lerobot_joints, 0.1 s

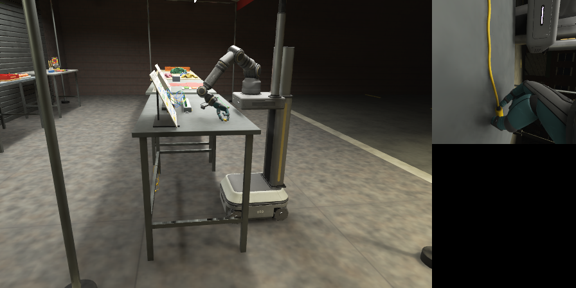R joints -50 59 -23 89 -118 -85 -31, 307 321 831, -14 63 -77, -97 -23 0, 13, tips 12 21 105, 13 58 105, 5 37 62. Torso joints 577. Base. Camera 621 1943 1203, -15 -94 -31, -99 15 2
{"j1.pos": -49.9, "j2.pos": 58.9, "j3.pos": -23.0, "j4.pos": 88.5, "j5.pos": -118.0, "j6.pos": -85.1, "j7.pos": -30.7, "grip.pos": 16, "thumb_x.pos": 12.3, "thumb_y.pos": 21.4, "thumb_z.pos": 104.8, "index_x.pos": 12.8, "index_y.pos": 57.9, "index_z.pos": 105.4, "middle_x.pos": 5.2, "middle_y.pos": 36.6, "middle_z.pos": 62.1, "t1.pos": 576.6, "forward.pos": 0.0, "left.pos": 0.0, "turn_left.pos": 0.0}

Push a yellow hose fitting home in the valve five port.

{"j1.pos": -49.9, "j2.pos": 59.0, "j3.pos": -23.0, "j4.pos": 88.6, "j5.pos": -118.0, "j6.pos": -84.9, "j7.pos": -30.8, "grip.pos": 7, "thumb_x.pos": 12.4, "thumb_y.pos": 27.4, "thumb_z.pos": 104.8, "index_x.pos": 12.8, "index_y.pos": 52.9, "index_z.pos": 105.4, "middle_x.pos": 5.2, "middle_y.pos": 36.7, "middle_z.pos": 62.2, "t1.pos": 576.5, "forward.pos": 0.0, "left.pos": 0.1, "turn_left.pos": 0.0}
